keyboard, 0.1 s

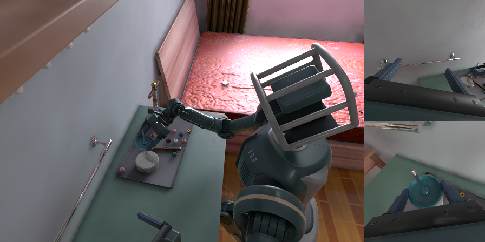R -167 825 765, -67 64 -38, -49 1 87, 81. L -134 612 262, -86 14 49, 51 16 85, 110. Base. Camera 1769, 0 68 74, 100 0 0

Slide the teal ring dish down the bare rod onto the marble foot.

R> f19 x10
